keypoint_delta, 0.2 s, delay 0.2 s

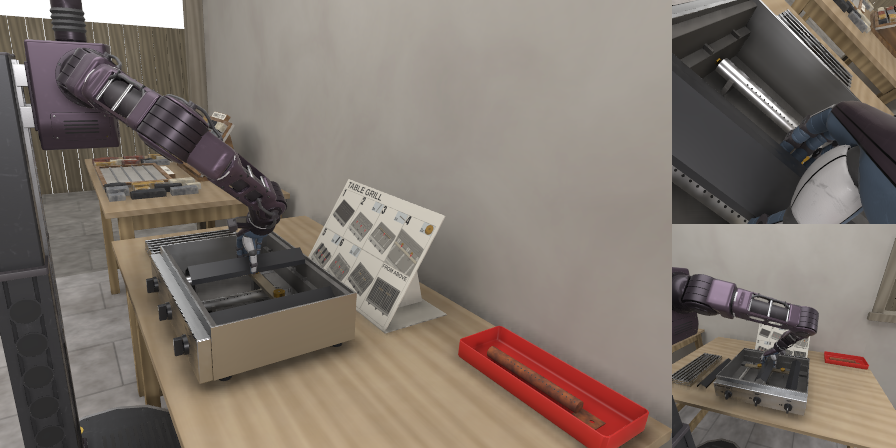R -193 425 998, -1 100 -1, -51 0 86, 53, tips 12 8 105, 17 73 105, 3 73 105, -11 73 102, -23 68 92. Base. Camera 537, 1 31 95, 100 -3 0

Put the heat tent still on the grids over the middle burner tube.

R501538500492500513507500488t501524496i500486499m500491499r500497500l500501500 B500500500
